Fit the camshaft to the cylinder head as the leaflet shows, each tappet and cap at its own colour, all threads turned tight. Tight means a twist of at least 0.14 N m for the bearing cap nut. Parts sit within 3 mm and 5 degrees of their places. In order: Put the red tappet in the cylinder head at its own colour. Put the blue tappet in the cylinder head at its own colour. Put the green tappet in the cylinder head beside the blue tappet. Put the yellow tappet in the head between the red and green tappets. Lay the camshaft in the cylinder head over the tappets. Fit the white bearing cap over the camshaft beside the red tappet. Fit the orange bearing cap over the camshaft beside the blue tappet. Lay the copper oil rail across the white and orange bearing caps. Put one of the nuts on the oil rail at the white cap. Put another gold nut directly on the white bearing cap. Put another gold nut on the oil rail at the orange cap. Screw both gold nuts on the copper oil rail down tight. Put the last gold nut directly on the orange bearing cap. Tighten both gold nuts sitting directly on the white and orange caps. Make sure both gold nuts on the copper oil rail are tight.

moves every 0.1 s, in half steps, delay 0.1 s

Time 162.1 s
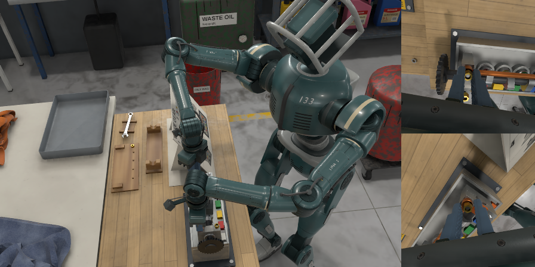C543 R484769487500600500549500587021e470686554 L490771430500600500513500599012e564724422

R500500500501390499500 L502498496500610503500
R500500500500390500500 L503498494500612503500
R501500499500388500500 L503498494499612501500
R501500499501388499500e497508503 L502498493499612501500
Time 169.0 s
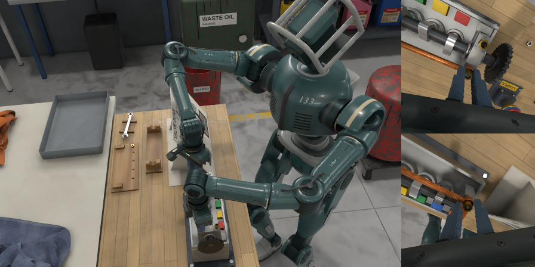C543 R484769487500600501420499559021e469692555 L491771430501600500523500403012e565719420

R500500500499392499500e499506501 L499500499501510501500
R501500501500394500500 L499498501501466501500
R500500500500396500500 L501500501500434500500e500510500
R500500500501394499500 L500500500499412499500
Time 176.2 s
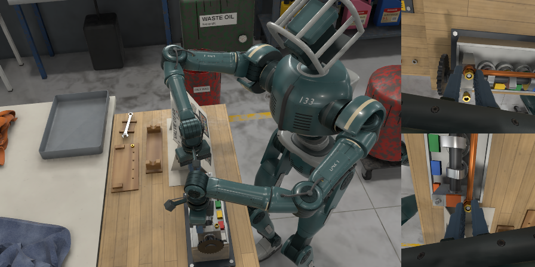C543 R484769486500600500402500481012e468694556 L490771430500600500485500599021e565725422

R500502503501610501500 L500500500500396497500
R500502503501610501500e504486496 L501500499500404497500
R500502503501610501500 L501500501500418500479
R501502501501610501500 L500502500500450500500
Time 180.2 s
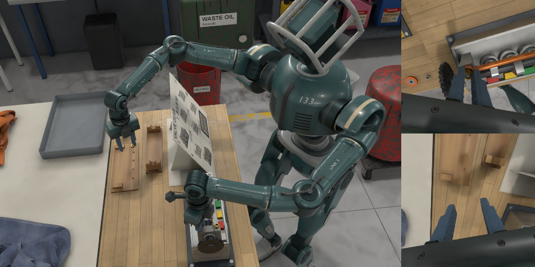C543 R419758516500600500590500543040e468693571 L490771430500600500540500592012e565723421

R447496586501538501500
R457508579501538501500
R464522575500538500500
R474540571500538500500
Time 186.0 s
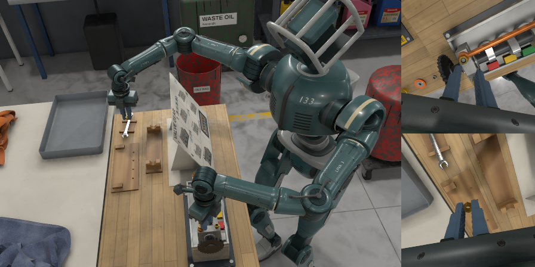C543 R413765563499600500599501490012e475703602 L496767431499600500552501585022e569723417

R512396489501464499500e504474499 L521502502501466499500
R523410481501462499500e504478499 L521502502500466500500
R535424470500462500500e504482502 L521500502500468500500
R548444457500462500500 L516500502500472500500
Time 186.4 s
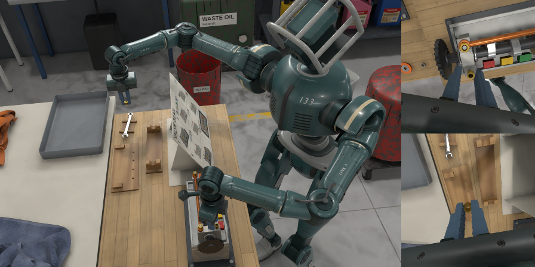C543 R417744559500600501598500518012e477698603 L501768431500600500528500596022e573725415

R561466448501464499500 L513504502500480500500
R572482440500464497500 L507514502500490500500
R581494431499464499500 L503522500501490499500
R582500430499466499500 L500520500500462497500
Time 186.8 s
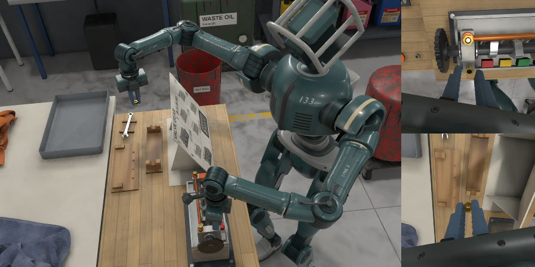C543 R430737547500600501590500544012e477695603 L504769431499600500516500599022e576726413

R582502430499466499500e496488487 L499510499499428499500
R585502427499464499500e495480480 L500504500500410500500
R584502429500466500500 L500504500501406499500
R584502429501464499500 L500504500501404499500
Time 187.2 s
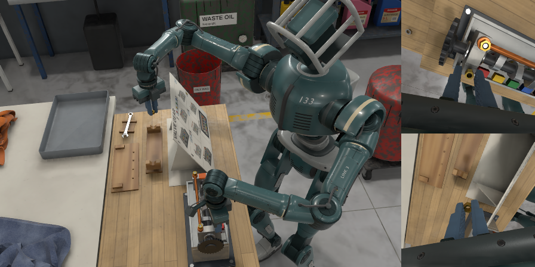C543 R448737531499600500575500566012e477693600 L504772431500600500464500593022e576729414

R582502430500464497500 L500504500500414497500
R582500430499464499500 L500502500499446499500
R582502430499466499500 L500500500500480500478
R584502429499466499500e492470436
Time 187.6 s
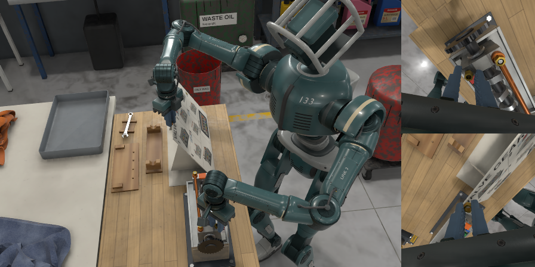C543 R468737514500600501552500585012e473688588 L503772431500600500423500563022e575731414

R582504430499464499500e495468431 L500500500500506500500
R578512434499464499500 L501500499500528500500
R574524438499462499500 L501502499499554501500
R565544444500462500500 L501502499499580501500
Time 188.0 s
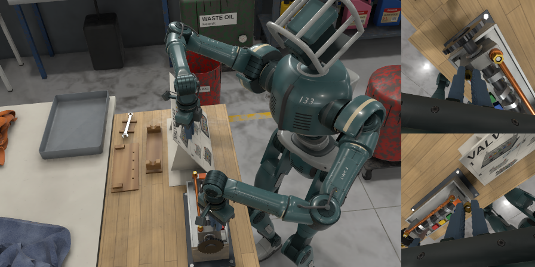C543 R483739501500600500531500595012e472683576 L503772432500600500432500573012e575730414

R558564451500462500500 L503500497499598501500e503496497
R546580462499464499500 L503500497499604501500
R538588470499466499500 L503500497500606503500
R527580477499472499500 L502500496500608503500
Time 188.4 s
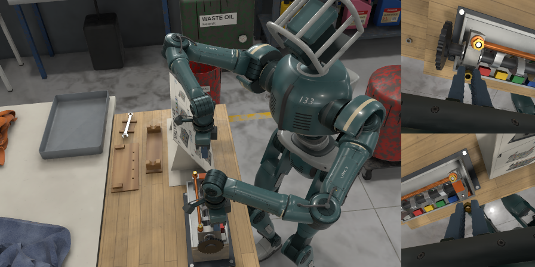C543 R494754491500600500503500600012e470686561 L503772432500600500496500600012e575729414

R520562481500478500500 L503500494499610501500
R510532490 L503500494499608501500
R504512496500496500500 L502500493499600501500
L502500493499562501500
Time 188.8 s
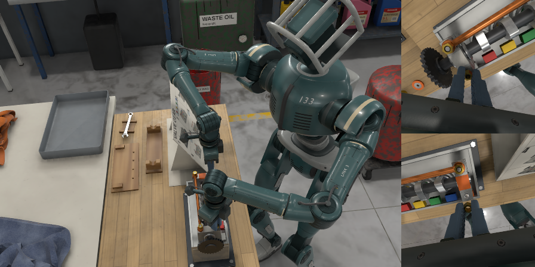C543 R498765488500600501490499599012e469692554 L503772432500600500568500573012e576726413

L502500493499524501500
hold
hold
R494512500
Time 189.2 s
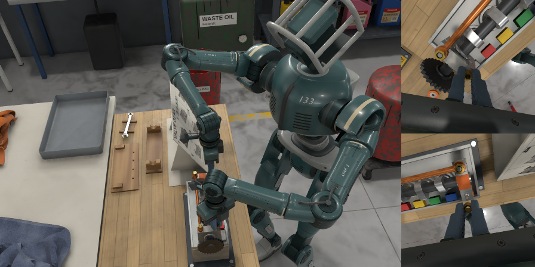C543 R498765488500600500490500599012e469692554 L503772432500600500581500559012e576726413

R490526498499500501500
R493532498e499510496
R497528500e500506494
R500516500
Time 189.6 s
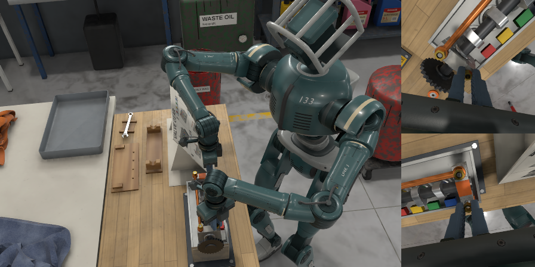C543 R497770488500600500489500599012e469694553 L503772432500600500581500559012e576726413

R500506500
hold
hold
R500500500500528500500
R500500500500558500500
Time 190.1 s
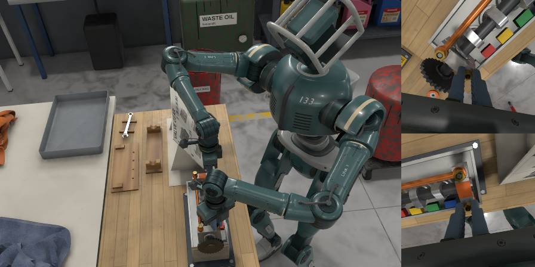C543 R497771488500600500489500599012e468694553 L503772432499600501581500559012e576726413

R500500500500584500500
R500500500500598500500
R500500500500600500500e501488501
R499498501500590500500
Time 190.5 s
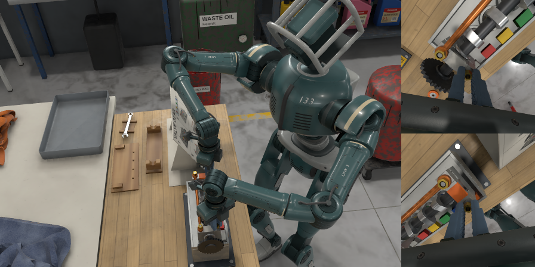C543 R497771488500600500545500589012e469694553 L503772432499600501581500559012e576726413

R499498501500554500500
R499498501500518500500
hold
R500498500500500500500
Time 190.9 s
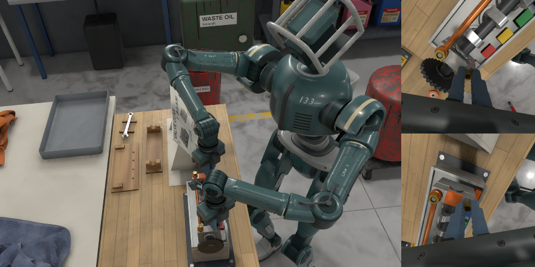C543 R497771488500600500578500563012e469693553 L503772432499600501581500559012e576726413

hold
hold
R500498500500496500510 L500500492497544500500
R500498500500488500509 L500500492499588501500
R500498500500460500500 L500500492499606501500
